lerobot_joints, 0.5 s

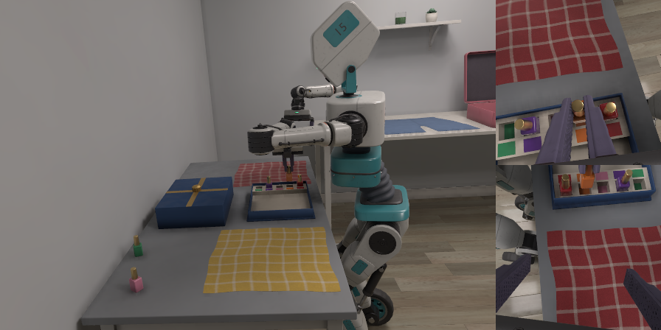R joints 132 79 -121 125 -62 78 -47, 340 -245 176, 0 39 -92, 100 0 0, 128. L joints 92 34 -95 130 -104 55 23, 335 -38 114, 12 -53 -84, -98 -21 0, 16. Torso joints 313. Base. Camera -50 1553 648, 33 -90 -29, -94 -32 -8
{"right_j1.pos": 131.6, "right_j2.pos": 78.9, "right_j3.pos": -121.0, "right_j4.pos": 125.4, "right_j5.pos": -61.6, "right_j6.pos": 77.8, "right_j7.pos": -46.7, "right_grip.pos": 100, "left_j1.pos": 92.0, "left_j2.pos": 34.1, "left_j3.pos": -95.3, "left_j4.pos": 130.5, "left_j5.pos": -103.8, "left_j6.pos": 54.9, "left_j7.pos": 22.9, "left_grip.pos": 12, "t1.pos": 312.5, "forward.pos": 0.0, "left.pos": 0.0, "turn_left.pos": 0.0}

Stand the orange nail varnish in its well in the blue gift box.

{"right_j1.pos": 131.5, "right_j2.pos": 78.9, "right_j3.pos": -121.1, "right_j4.pos": 125.4, "right_j5.pos": -61.6, "right_j6.pos": 77.8, "right_j7.pos": -46.7, "right_grip.pos": 100, "left_j1.pos": 89.3, "left_j2.pos": 34.3, "left_j3.pos": -97.1, "left_j4.pos": 130.2, "left_j5.pos": -107.6, "left_j6.pos": 53.6, "left_j7.pos": 22.8, "left_grip.pos": 7, "t1.pos": 312.6, "forward.pos": 0.0, "left.pos": 0.0, "turn_left.pos": 0.0}
